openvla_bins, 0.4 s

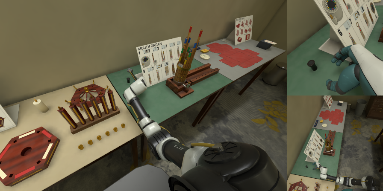R -65 -90 852, -53 12 84, 69 -52 51, 44, tips 15 17 124, 24 76 125, 7 76 125, -10 40 66, -22 39 60. Base. Head -32 44. Camera 625, 3 -69 -73

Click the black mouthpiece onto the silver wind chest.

100 96 159 128 128 128 118 128 128 128 128 128 128 128 128 128 128 128 128 128 128 128 128 128 128 128 128
